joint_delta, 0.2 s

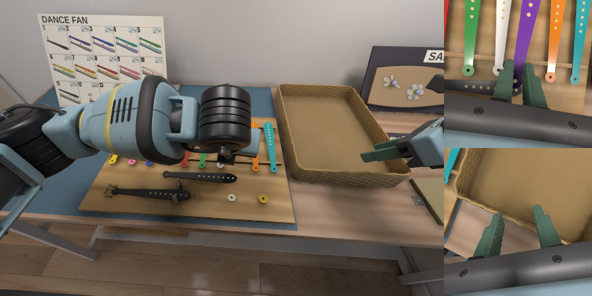R joints 7 115 20 125 -81 41 12, 489 -311 121, 42 29 -86, 56 -83 -1, 39. L joints 111 16 -79 112 -126 98 83, 506 -2 85, 49 -6 -87, -12 -99 0, 13. Torso joints 335. Base. Camera 215 4 432, 65 4 -76, 6 -100 0

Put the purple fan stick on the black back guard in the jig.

L495579511566522452407497
